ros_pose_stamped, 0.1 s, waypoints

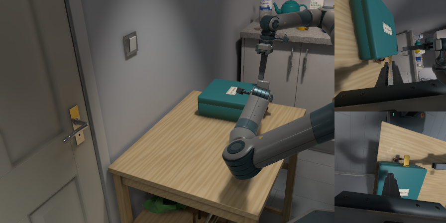R 413 -416 160, 10 20 -98, 21 95 21, 0. L 401 -212 149, -3 -90 -44, -10 -44 89, 13. Base. Camera 401 1249 858, 26 -84 -47, -96 -26 -7
right_pose: {position: {x: 0.4127, y: -0.4162, z: 0.1599}, orientation: {x: 0.112, y: 0.988, z: 0.104, w: 0.038}}
right_gripper: {position: 0.0000}
left_pose: {position: {x: 0.4007, y: -0.2125, z: 0.1495}, orientation: {x: 0.847, y: -0.053, z: 0.014, w: 0.529}}
left_gripper: {position: 0.0130}
base: {forward: 0.0000, left: 0.0000, turn_left: 0.000}

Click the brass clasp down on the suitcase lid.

right_pose: {position: {x: 0.4356, y: -0.4049, z: 0.1499}, orientation: {x: 0.117, y: 0.985, z: 0.114, w: 0.053}}
right_gripper: {position: 0.0001}
left_pose: {position: {x: 0.3865, y: -0.2369, z: 0.1495}, orientation: {x: 0.877, y: -0.048, z: 0.052, w: 0.476}}
left_gripper: {position: 0.0100}
base: {forward: 0.0008, left: 0.0000, turn_left: 0.001}
